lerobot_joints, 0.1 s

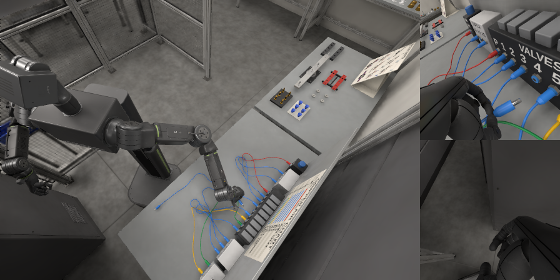R joints -36 57 7 130 52 -60 86, 317 -267 138, -6 71 -71, 63 -52 -58, 10, tips 14 23 91, 14 55 92, 6 37 62, -8 34 55, -18 33 50. L joints -49 46 41 85 29 -74 126, 121 705 85, 25 14 -96, 80 -59 13, 0, tips 15 -33 90, 17 -45 92, 5 -38 53, -9 -36 47, -19 -35 43. Torso joints 933. Base. Camera 349 576 1160, -46 -9 -89, -23 97 2
{"right_j1.pos": -36.2, "right_j2.pos": 57.1, "right_j3.pos": 6.8, "right_j4.pos": 129.9, "right_j5.pos": 51.9, "right_j6.pos": -59.7, "right_j7.pos": 86.4, "right_grip.pos": 13, "right_thumb_x.pos": 14.1, "right_thumb_y.pos": 23.0, "right_thumb_z.pos": 91.0, "right_index_x.pos": 14.4, "right_index_y.pos": 55.2, "right_index_z.pos": 91.6, "right_middle_x.pos": 5.6, "right_middle_y.pos": 36.7, "right_middle_z.pos": 61.9, "right_ring_x.pos": -8.3, "right_ring_y.pos": 33.7, "right_ring_z.pos": 55.2, "right_little_x.pos": -17.6, "right_little_y.pos": 33.0, "right_little_z.pos": 50.1, "left_j1.pos": -49.3, "left_j2.pos": 45.5, "left_j3.pos": 41.1, "left_j4.pos": 85.0, "left_j5.pos": 28.8, "left_j6.pos": -73.9, "left_j7.pos": 126.3, "left_grip.pos": 0, "left_thumb_x.pos": 15.1, "left_thumb_y.pos": -32.9, "left_thumb_z.pos": 90.4, "left_index_x.pos": 16.8, "left_index_y.pos": -45.1, "left_index_z.pos": 91.7, "left_middle_x.pos": 5.5, "left_middle_y.pos": -37.7, "left_middle_z.pos": 53.1, "left_ring_x.pos": -8.6, "left_ring_y.pos": -35.8, "left_ring_z.pos": 47.1, "left_little_x.pos": -18.6, "left_little_y.pos": -35.2, "left_little_z.pos": 43.0, "t1.pos": 932.6, "forward.pos": 0.0, "left.pos": 0.0, "turn_left.pos": 0.0}

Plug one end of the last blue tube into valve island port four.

{"right_j1.pos": -36.2, "right_j2.pos": 57.1, "right_j3.pos": 6.8, "right_j4.pos": 129.9, "right_j5.pos": 51.9, "right_j6.pos": -59.7, "right_j7.pos": 86.3, "right_grip.pos": 13, "right_thumb_x.pos": 14.1, "right_thumb_y.pos": 23.1, "right_thumb_z.pos": 90.9, "right_index_x.pos": 14.1, "right_index_y.pos": 55.5, "right_index_z.pos": 91.6, "right_middle_x.pos": 5.5, "right_middle_y.pos": 36.7, "right_middle_z.pos": 62.0, "right_ring_x.pos": -8.4, "right_ring_y.pos": 34.2, "right_ring_z.pos": 54.5, "right_little_x.pos": -18.2, "right_little_y.pos": 33.2, "right_little_z.pos": 50.0, "left_j1.pos": -38.7, "left_j2.pos": 49.9, "left_j3.pos": 33.7, "left_j4.pos": 69.1, "left_j5.pos": 27.8, "left_j6.pos": -72.1, "left_j7.pos": 127.7, "left_grip.pos": 0, "left_thumb_x.pos": 15.8, "left_thumb_y.pos": -41.2, "left_thumb_z.pos": 85.8, "left_index_x.pos": 17.7, "left_index_y.pos": -37.8, "left_index_z.pos": 87.4, "left_middle_x.pos": 5.5, "left_middle_y.pos": -38.0, "left_middle_z.pos": 53.7, "left_ring_x.pos": -8.8, "left_ring_y.pos": -36.2, "left_ring_z.pos": 47.5, "left_little_x.pos": -17.5, "left_little_y.pos": -34.4, "left_little_z.pos": 43.2, "t1.pos": 932.4, "forward.pos": 0.0, "left.pos": 0.0, "turn_left.pos": 0.0}
